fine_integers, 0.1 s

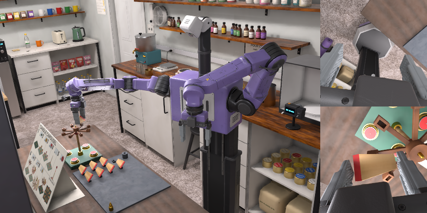R 350 -669 218, 0 0 -100, 88 47 0, 72. L 423 183 358, 0 0 -100, 25 -97 0, 94. Base. Camera 1396 832 987, -71 -60 -38, -62 78 -7
34970,-66948,21822,16100,26966,42,7180,42349,18282,35779,-31166,-3938,53,9400,0,0,0

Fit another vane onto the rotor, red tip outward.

35046,-66890,22800,16104,26976,28,7180,42350,18281,35768,-31168,-3938,51,9400,2,0,5
